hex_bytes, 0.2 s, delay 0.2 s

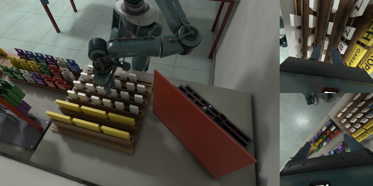R -390 320 655, 0 100 0, 65 0 -76, 110. L -150 596 423, 1 100 0, -30 1 -95, 34. Base. Camera 695, -4 84 55, 100 4 0

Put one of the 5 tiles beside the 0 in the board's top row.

8008008008008008000008017FA879800800800B10800800800
